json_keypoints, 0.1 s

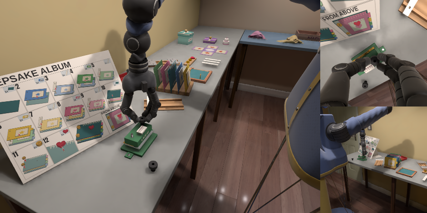R 610 49 95, 0 -1 -100, -61 -79 1, 16, tips 0 -19 176, 15 19 177, -15 19 178. Base. Camera 303 552 509, 36 -77 -54, -90 -43 1
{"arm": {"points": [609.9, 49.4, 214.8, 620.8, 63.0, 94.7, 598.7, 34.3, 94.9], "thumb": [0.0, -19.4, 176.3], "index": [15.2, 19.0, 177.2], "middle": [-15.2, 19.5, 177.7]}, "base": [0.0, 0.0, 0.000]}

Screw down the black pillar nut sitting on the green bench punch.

{"arm": {"points": [610.2, 48.2, 214.3, 618.8, 52.5, 94.2, 600.6, 43.0, 94.3], "thumb": [0.0, -10.0, 172.8], "index": [15.2, 14.1, 176.2], "middle": [-15.2, 11.1, 175.2]}, "base": [-0.1, 0.0, 0.000]}
